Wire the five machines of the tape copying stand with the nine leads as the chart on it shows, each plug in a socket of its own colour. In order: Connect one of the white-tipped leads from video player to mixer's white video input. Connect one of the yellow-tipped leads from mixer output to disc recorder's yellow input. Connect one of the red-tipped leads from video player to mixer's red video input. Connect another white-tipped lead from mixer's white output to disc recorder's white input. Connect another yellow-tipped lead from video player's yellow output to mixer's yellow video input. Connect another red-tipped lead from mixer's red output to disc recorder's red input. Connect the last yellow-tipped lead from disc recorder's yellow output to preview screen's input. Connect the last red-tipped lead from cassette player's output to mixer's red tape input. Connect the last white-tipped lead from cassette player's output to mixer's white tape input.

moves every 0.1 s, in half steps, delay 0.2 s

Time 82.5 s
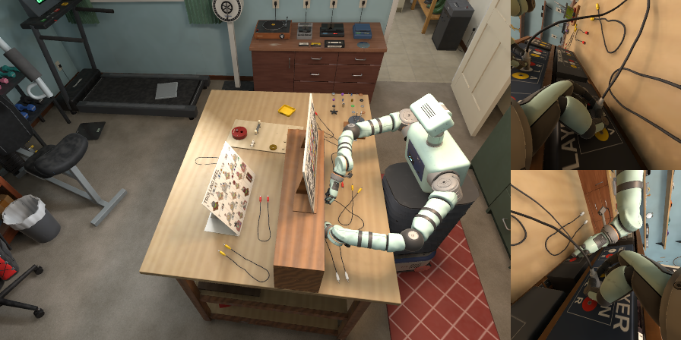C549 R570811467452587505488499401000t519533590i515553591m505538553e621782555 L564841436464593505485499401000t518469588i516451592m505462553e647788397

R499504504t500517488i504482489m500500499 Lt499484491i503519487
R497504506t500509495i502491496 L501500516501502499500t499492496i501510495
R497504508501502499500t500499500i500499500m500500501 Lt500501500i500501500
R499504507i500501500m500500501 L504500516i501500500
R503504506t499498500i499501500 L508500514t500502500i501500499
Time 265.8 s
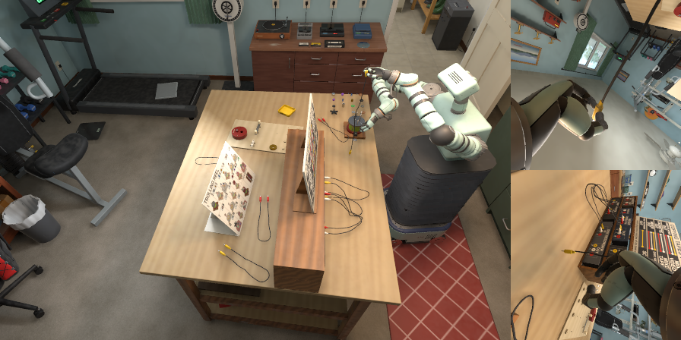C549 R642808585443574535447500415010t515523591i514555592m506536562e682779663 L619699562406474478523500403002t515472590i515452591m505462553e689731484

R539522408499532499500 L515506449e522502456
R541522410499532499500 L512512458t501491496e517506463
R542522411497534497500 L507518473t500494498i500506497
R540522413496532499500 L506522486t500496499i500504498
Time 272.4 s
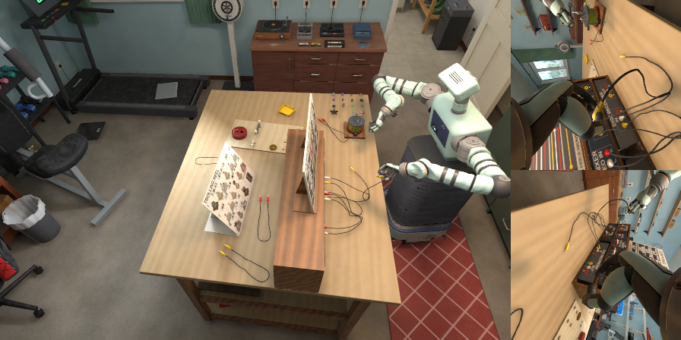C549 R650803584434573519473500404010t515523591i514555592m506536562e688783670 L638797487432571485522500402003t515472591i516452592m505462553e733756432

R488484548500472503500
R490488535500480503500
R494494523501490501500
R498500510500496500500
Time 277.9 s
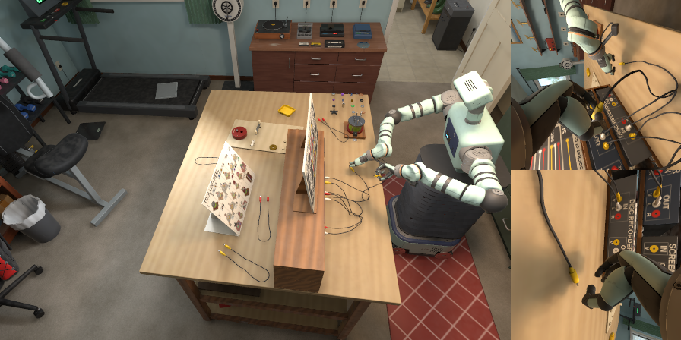C549 R627841547476581553409500458010t515523591i514555592m506536562e692803601 L634797488430571497504500400003t514472591i516452592m505462553e718756417

hold
R501500501
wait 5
R501500504
hold
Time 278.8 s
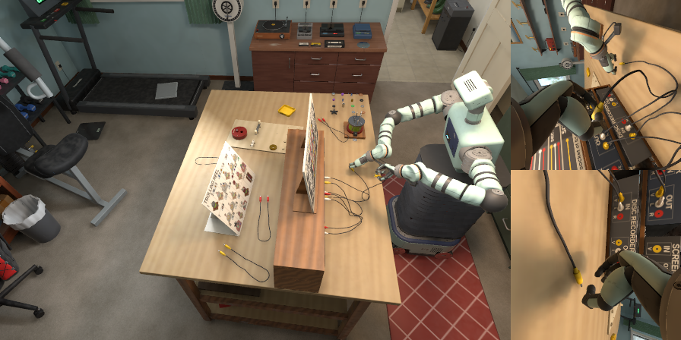C549 R627842547476582553409500458010t515523591i514555592m506536562e692803601 L634797488430571497504500400003t514472591i516452592m505462553e718756417

hold
hold
R503506500
R501514499
R499524499499500499500
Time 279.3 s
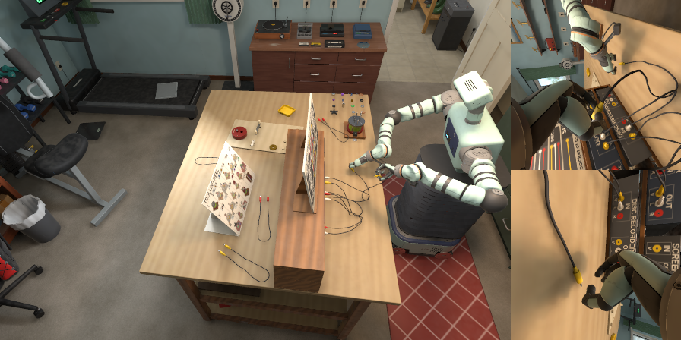C549 R627842548476582553409500458010t515523591i514555592m506536562e692803601 L634797488430571497504500400003t514472591i516452592m505462553e718756417

R499530499 Lt502496498
R500530500
R501526501499500501500
R501518501
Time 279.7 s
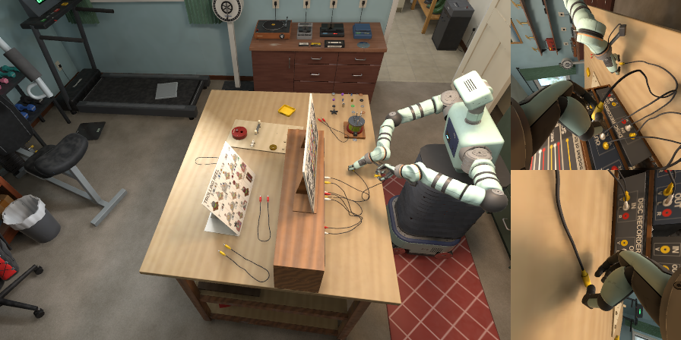C549 R627848547477582552409501458010t515523591i514555592m506536562e693805600 L634797488430571497504500400003t515472591i516452592m505462553e718756417

R501512501
hold
hold
Rt500501500
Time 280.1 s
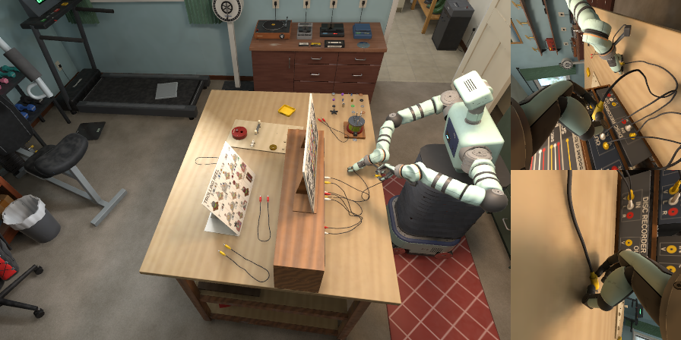C549 R626851547476582552409500458010t514523591i514555592m506536562e694807599 L634797488430571497504500400003t515472591i516452592m505462553e718756417

hold
Rt500502500i500497500
Rt500504500i501495500
Ri501495500
Ri501495500
Rt500502500i500495500
Rt500502500i500495500
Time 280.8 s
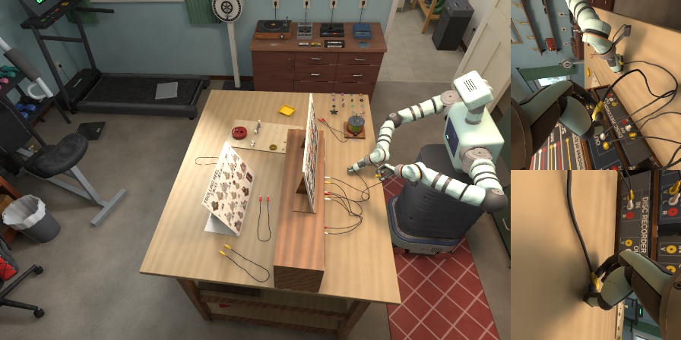C549 R626851547476582552409500458005t514526591i515552592m506536562e694807599 L634797488430571497504500400003t515472591i516452592m505462553e718756417

Rt500499499i500498499
Rt501503497i501496497m500500498
Rt501507496i502492495m500500497
Rt501508496
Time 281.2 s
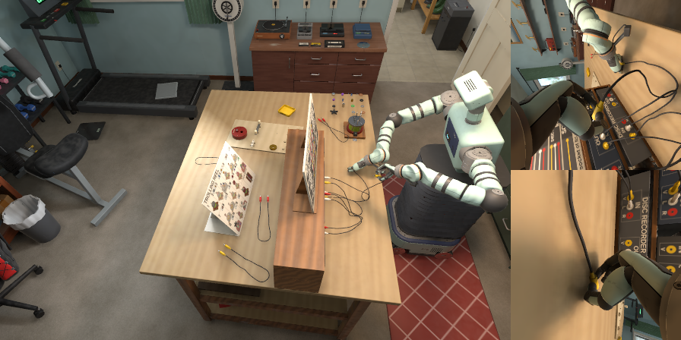C549 R626851547476582552409500458003t514527591i515549592m506536562e694807599 L634797488430571497504500400003t515472591i516452592m505462553e718756417

Rt501509496i502491496m500500497
Ri501491496
Rm500500497
hold
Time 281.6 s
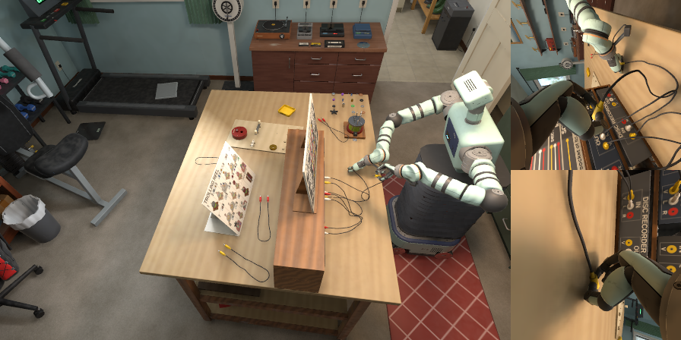C549 R626851547476582552409500458002t515528589i517548591m506536559e694807599 L634797488430571497504500400003t515472591i516452592m505462553e718756417

hold
Rm500500498
L504502504
R501498501e496488499 L507502513500502500500
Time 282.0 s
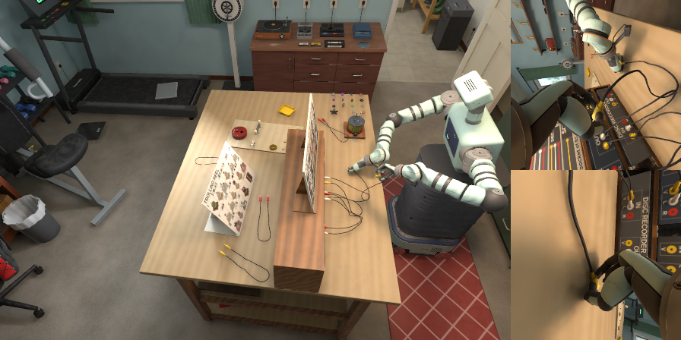C549 R627851547476582552409500458002t515528590i515548591m506536556e694807599 L634797488430571497504500400003t515472591i516452592m505462553e718756417

R501492501m500501498 L512500524500504500500
R501480501t501508497i502492496 L525500543500508500500
R503466503t501505499i501495498 L535500561500510500500
R504452504t501504499i501496498 L543502575500514500500
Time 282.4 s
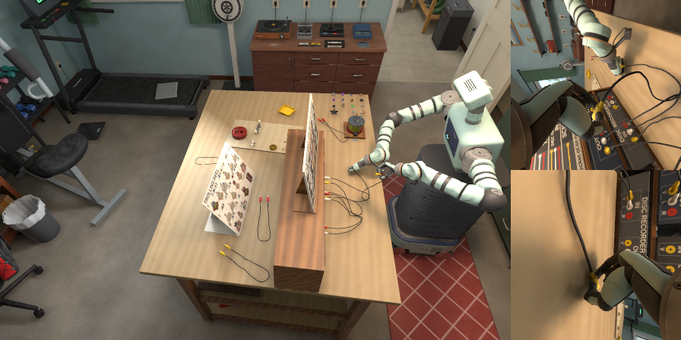C549 R626850547476582552409500458002t515528590i515548591m506537554e693806599 L636797491430571499502500400003t515472591i516452592m505462553e717756417

R506442506500498500500i500496498 L547502583500516500500t499496498
R513440516501492501500 L546502581500514500500
R521440527503486500500t500504498e494470548 L542502574500514500500
R531446543504478501500t500505497i501495497 L532502558500512500500
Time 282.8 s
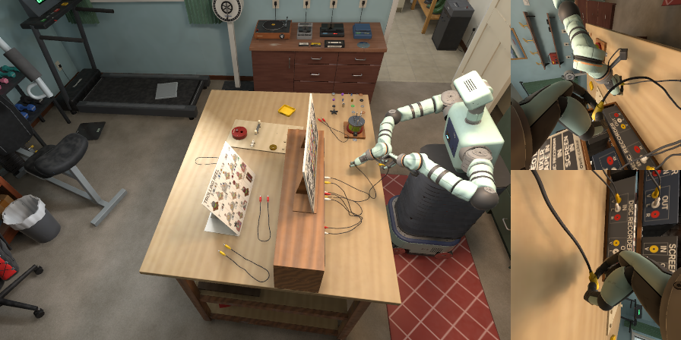C549 R627838548475582551410500456002t515528590i516548592m506538553e692802602 L645797508430571506491500400003t515472590i516452592m505462553e711756420

R539452554504472501500t500506497i501494497 L522502540
R546456561504470501500t501507497i501493496 L514502520500504500500
R549458564506468503500t501508497i501492496 L507502507
R549458564506466503500t501509496i502491495
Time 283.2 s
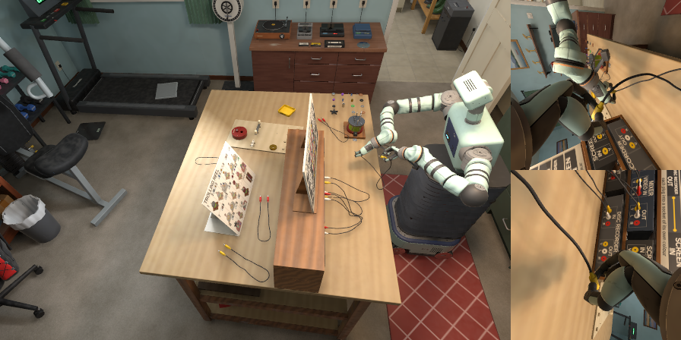C549 R634826557464580548419500441002t515528590i515548592m506538553e693798617 L651797519431571510485500401003t514472590i516452592m505462553e704756425

R547460566506466503500
R547460566504466504500t501510495i502490494
R547460566503466503500
R547458566503466503500
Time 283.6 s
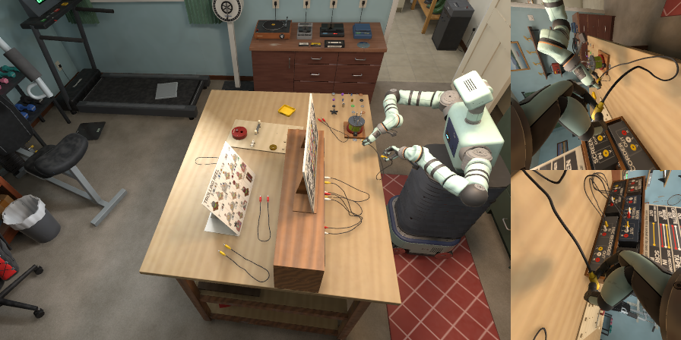C549 R644817571450577540438500422002t515528590i516548592m506538553e701793639 L651797519431571511484500401003t514472590i516452592m505462553e704756425

R547458566504468504500
R547458566504466504500
R547460563501466504500
R543464558500470503500
